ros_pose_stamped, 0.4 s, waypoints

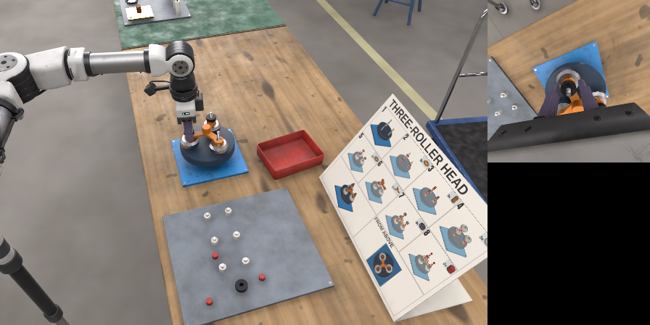R 575 439 107, 0 1 -100, -12 99 1, 36. Base. Camera 706 -386 842, 2 69 -72, 100 -2 1
pose: {position: {x: 0.5750, y: 0.4387, z: 0.1066}, orientation: {x: -0.062, y: 0.998, z: 0.003, w: 0.001}}
gripper: {position: 0.0361}
base: {forward: 0.0000, left: 0.0000, turn_left: 0.000}

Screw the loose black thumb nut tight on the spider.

pose: {position: {x: 0.5750, y: 0.4386, z: 0.1069}, orientation: {x: -0.491, y: 0.871, z: -0.001, w: 0.002}}
base: {forward: 0.0000, left: -0.0001, turn_left: 0.000}
